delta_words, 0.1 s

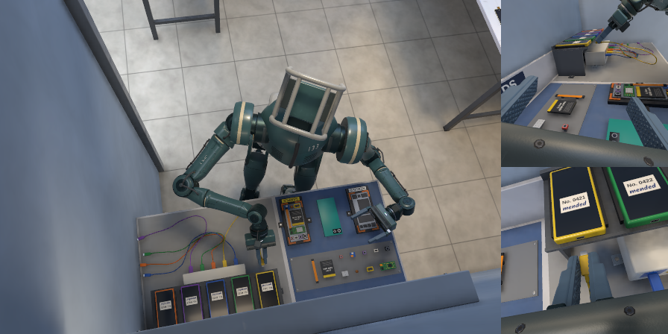R 121 1528 150, 13 67 -73, -99 1 -17, 11. L 523 1515 276, -90 7 -44, -39 35 85, 110. Base. Camera 2515, 5 94 33, 100 -5 0

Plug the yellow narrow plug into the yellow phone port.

R left 1 near 1 tipaway 0 close 11 L right 0 B500500500
